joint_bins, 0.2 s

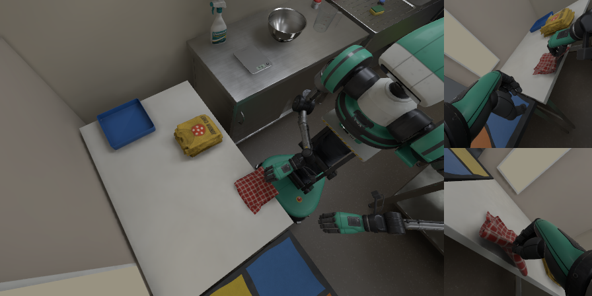R joints 4 13 -47 111 -45 -71 51, 440 -43 889, 41 -22 -88, 91 1 42, 0, tips 15 40 125, 19 52 126, 4 48 126, -13 47 122, -28 49 109. L joints 72 96 -91 133 76 -22 1, 391 236 1009, 20 -15 -97, -76 60 -25, 29, tips 15 -25 124, 21 -68 126, 4 -69 125, -13 -69 122, -27 -70 109. Torso joints 345. Base. Camera 853 76 1916, -27 -34 -90, -84 54 5

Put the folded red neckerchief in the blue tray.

128 128 128 130 129 126 126 0 128 128 128 128 128 128 128 128 128 128 128 128 128 128 128 128 128 128 128 128 128 128 77 128 128 128 128 128 128 128 128 128 128 128 128 128 128 128 128 128 128 128
